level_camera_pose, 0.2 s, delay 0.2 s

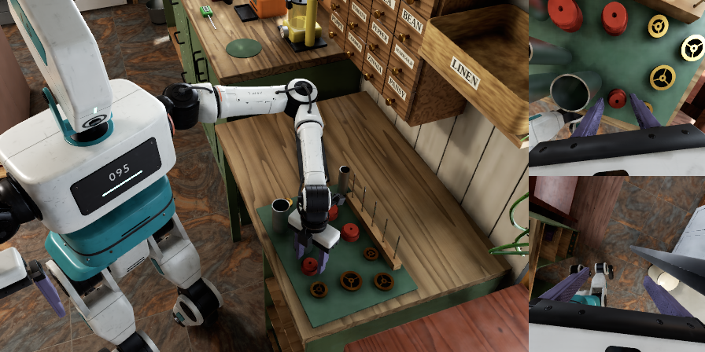R -426 732 354, 0 100 1, -84 0 -54, 128. L 103 1082 713, 0 100 0, 75 1 -66, 61. Base. Camera 1128, -1 72 69, 100 2 0
R393683338500600501416500446128 L526771428500600500575501434061 B500500500

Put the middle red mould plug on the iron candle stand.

L526774428500600500575500434061
